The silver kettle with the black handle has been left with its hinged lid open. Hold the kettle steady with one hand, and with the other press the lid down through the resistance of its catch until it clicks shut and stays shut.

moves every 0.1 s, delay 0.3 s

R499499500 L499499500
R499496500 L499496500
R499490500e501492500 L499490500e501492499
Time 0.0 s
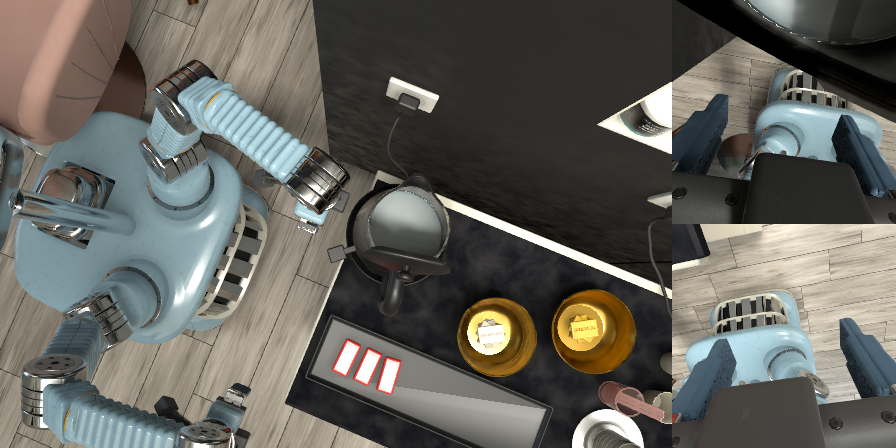C585 R452768189500600500463500407094e384748202 L490768283500600500463500407094e434750323

R500482501e500483500 L499482501e500483500
R499476501e501478500 L499475501e501478499
R499473500e504479501 L500473500e502479497
R500474500e504479501 L500475500e502479497
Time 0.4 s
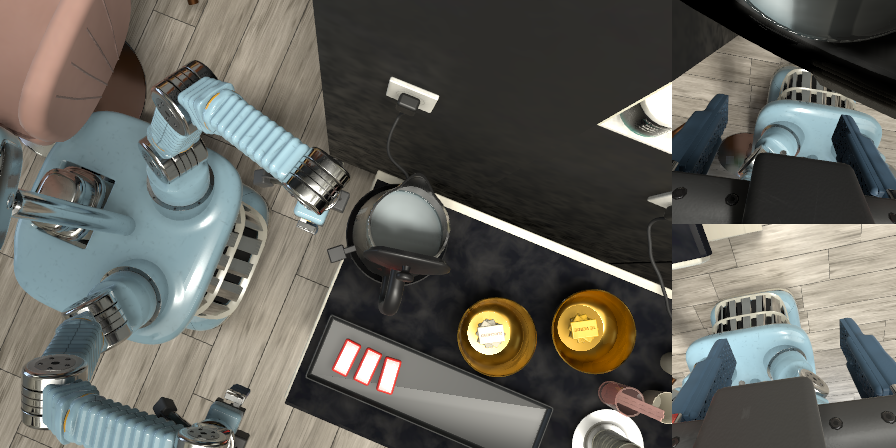C585 R452764189500600500463500407094e384745202 L490764283500600500463500407094e434746323

R500476500e502479501 L499476500e501479499
R499478501e500479500 L499477500e500479500
R498477501e500479500 L499478500e500479500
R499478500e500479500 L499478500e500479500
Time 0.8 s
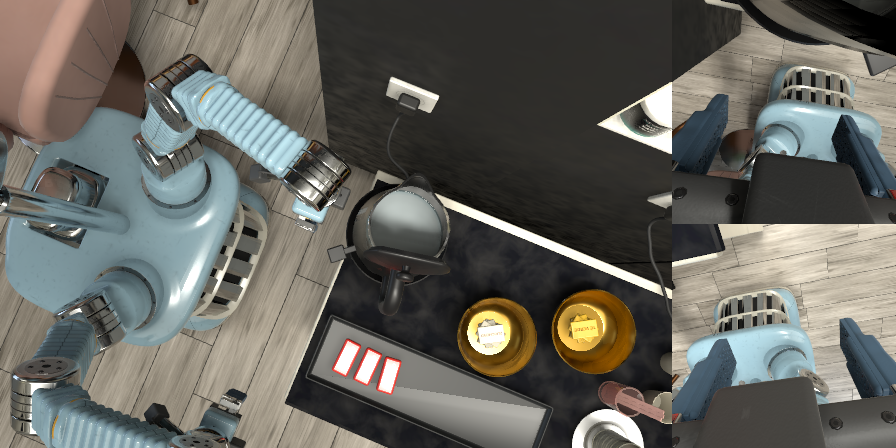C585 R453755189500600500463500407094e385738203 L490755283500600500463500407094e435740322

R499481500e498479499 L499481501e499479502
R499487500e496481499 L500487501e498481504
hold
L499498500
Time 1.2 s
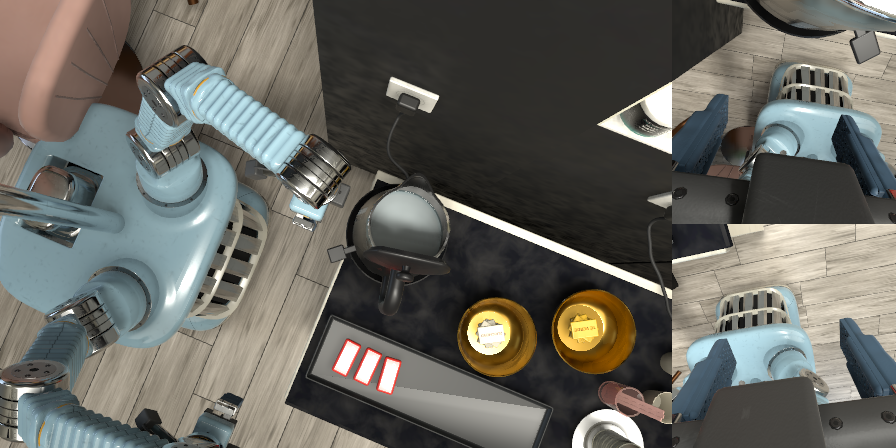C585 R452745189500600500463500407094e385727203 L490745283500600500463500407094e434728322

L499498500
hold
hold
R503498503500498496500 L499496499502502496500
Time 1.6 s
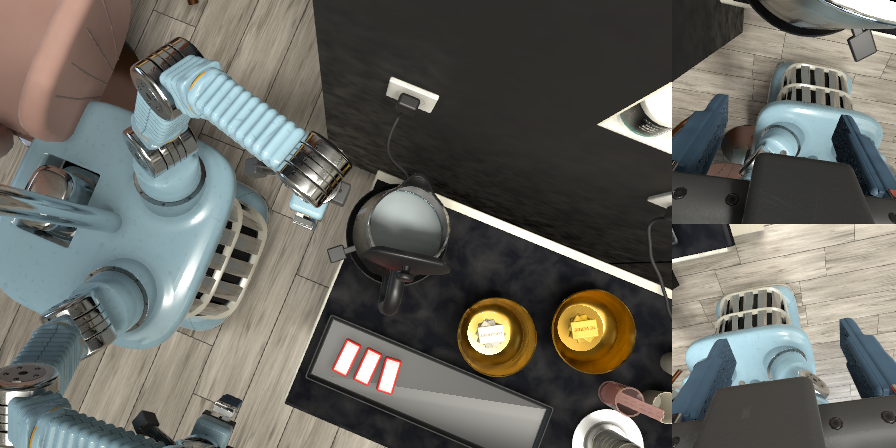C585 R452744189500600500463500407094e384724202 L490744283500600500463500407094e434726323

R508498506501495492500 L499493497504505492500
R512497508502492488500 L499490494507507488500
R515497511502491485500 L499487492508508485500
R518497513502491484500 L498485491509509484500
